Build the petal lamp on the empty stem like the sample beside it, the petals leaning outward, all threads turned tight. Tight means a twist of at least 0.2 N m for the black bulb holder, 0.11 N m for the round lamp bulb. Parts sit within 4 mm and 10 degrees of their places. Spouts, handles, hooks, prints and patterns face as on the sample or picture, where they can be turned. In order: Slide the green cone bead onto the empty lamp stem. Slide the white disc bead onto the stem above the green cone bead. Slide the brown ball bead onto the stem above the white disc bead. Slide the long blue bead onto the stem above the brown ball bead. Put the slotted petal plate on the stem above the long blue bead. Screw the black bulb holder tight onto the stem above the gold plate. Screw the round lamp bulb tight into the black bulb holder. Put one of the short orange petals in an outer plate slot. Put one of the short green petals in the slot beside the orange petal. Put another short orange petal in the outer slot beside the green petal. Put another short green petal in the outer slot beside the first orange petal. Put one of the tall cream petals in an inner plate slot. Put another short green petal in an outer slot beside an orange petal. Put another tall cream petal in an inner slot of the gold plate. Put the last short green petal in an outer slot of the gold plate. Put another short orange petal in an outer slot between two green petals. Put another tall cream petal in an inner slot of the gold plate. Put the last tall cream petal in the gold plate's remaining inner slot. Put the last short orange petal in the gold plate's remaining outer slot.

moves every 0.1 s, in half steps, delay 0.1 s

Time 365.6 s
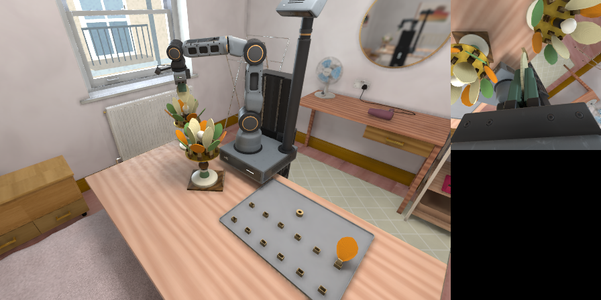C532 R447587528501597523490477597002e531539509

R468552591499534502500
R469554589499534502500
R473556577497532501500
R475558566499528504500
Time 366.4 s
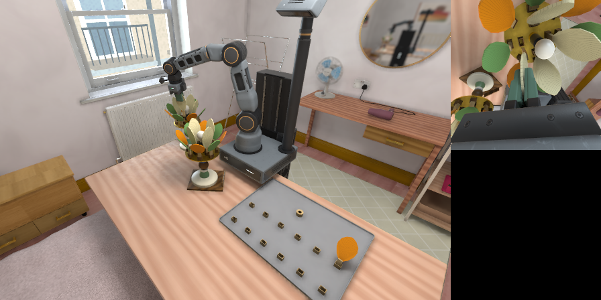C532 R437611555507598518531481593002e511542517

R499520504501502503500
R500506500
hold
hold
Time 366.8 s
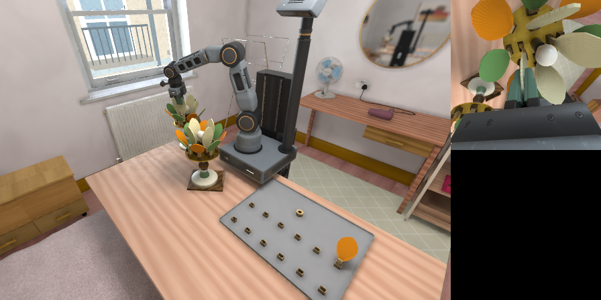C532 R437614555506598518532481593002e511542517

R498510499
R498518499498500499500
R498520499
R498518499
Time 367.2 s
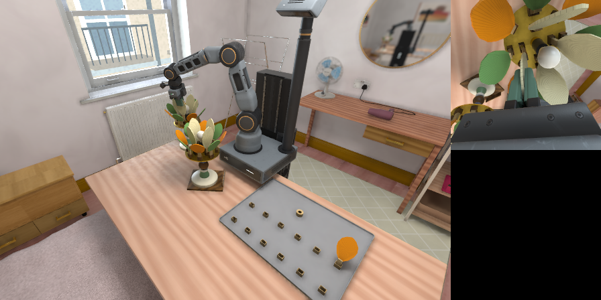C532 R437617555506598518532481593002e510543518

R500518500
R500518500
R500518500
R500516500
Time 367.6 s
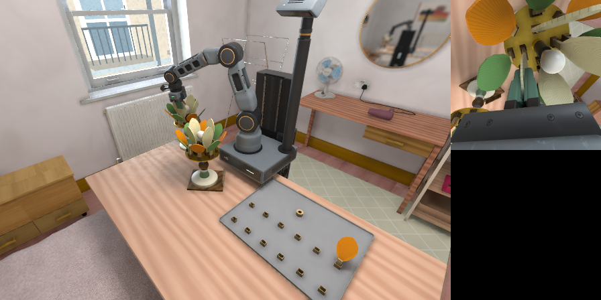C532 R437621555506598518532481593002e508543518

hold
R500502500
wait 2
R500500500500498500520
hold
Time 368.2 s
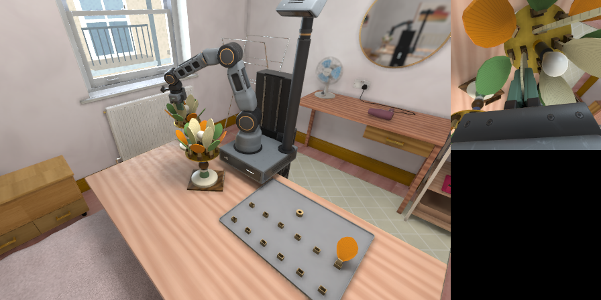C532 R437622555506598518531481593002e508543518

R500500500500500500500
hold
hold
hold
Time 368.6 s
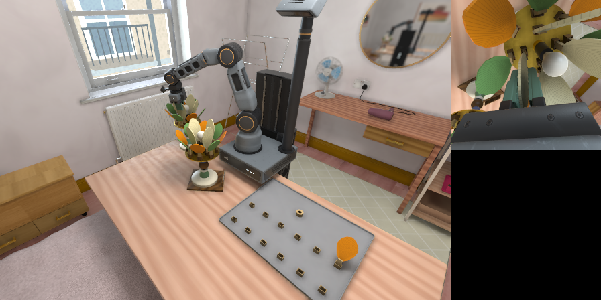C532 R437622555506598518531481593020e508543518

hold
hold
R501490498
R498474495
R497452490
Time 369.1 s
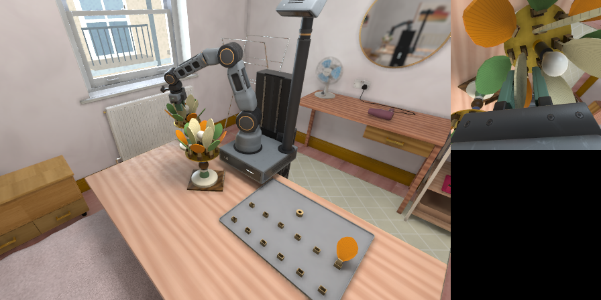C532 R437620555506598518531481593022e509543518

R496434488
R497432484
R503444480503498499500
R514458469504496500500
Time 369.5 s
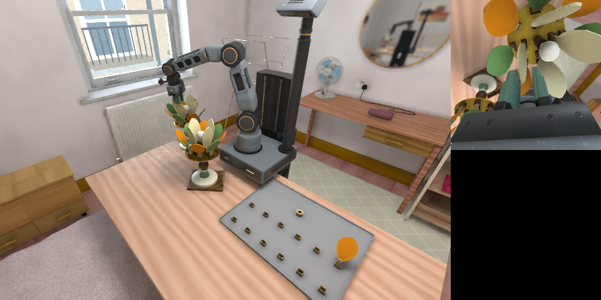C532 R436607551506598518531481593022e513542516

R527466450506492500500
R540468434507490498500
R548466422509488499500
R554468418511486500500
